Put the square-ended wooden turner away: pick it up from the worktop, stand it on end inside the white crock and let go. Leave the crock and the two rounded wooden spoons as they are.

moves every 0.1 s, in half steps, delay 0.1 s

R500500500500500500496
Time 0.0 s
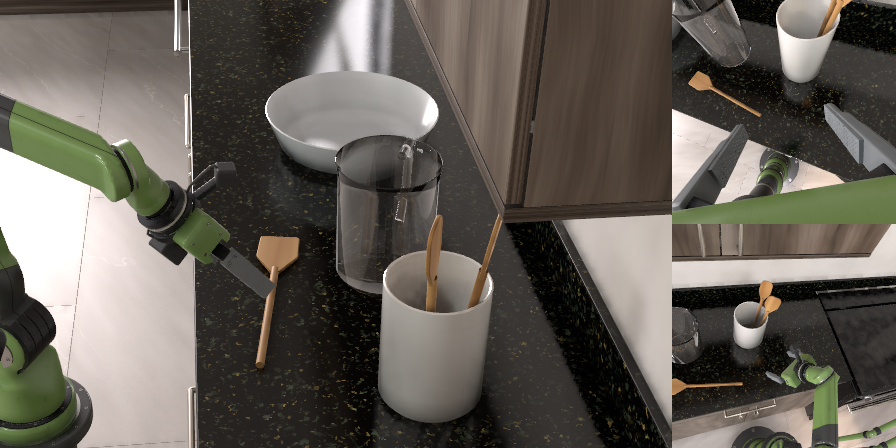C533 R478711546552580532562491422104

R499506510499496506500
R497516528500490514493
R495528546501482522500
R493538560503476529496
R493542566505474531500
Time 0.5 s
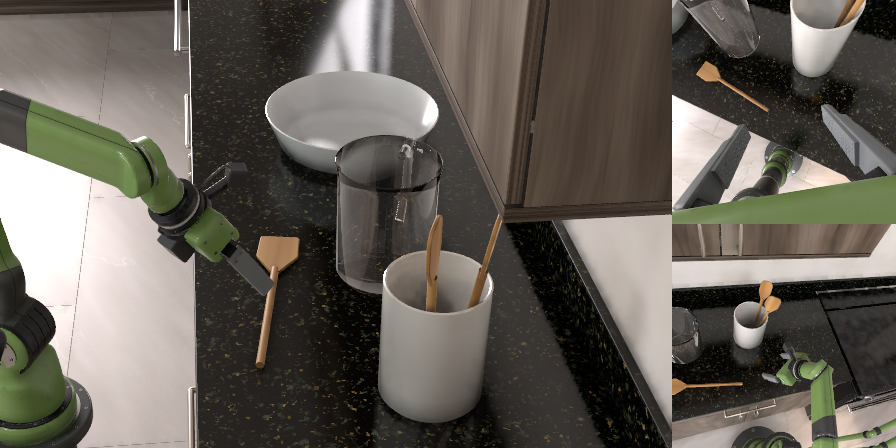C533 R477716553537585537570500429093

R492542570502474532496
R492540568500474532500
R493538566498474532497
R493536562498474532500
R495534560494476532496
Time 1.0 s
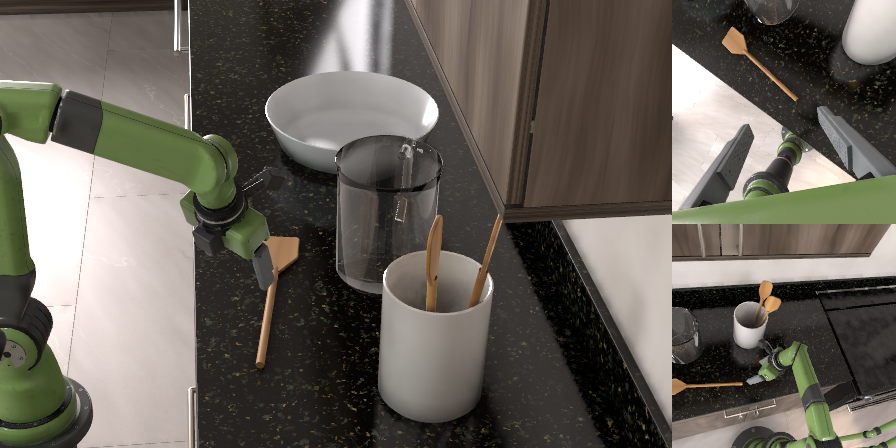C533 R475725568507591541581519444086

R495534560491476529500
R495536560487476529496
R495536558483476528500
R495538558479476526496
R495538560475478521500
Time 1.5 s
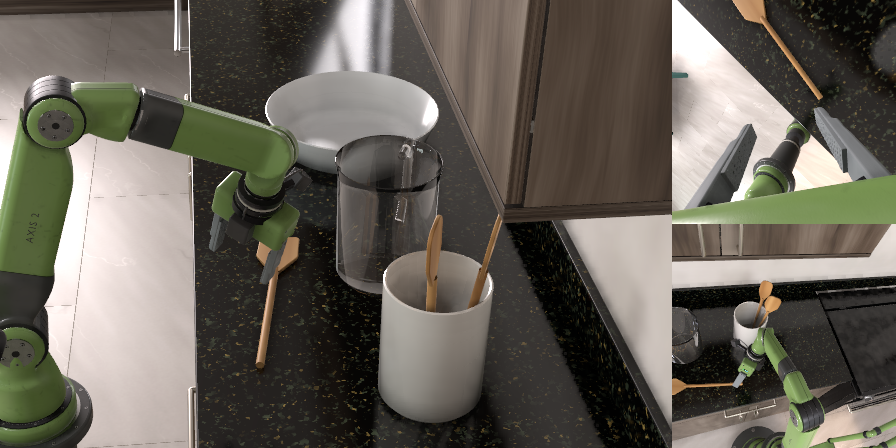C533 R474734583476593529584535458076

R495540560472478517497
R493542560470478513500
R493542560469478509496
R495544562468476502500
R497544564468476498496
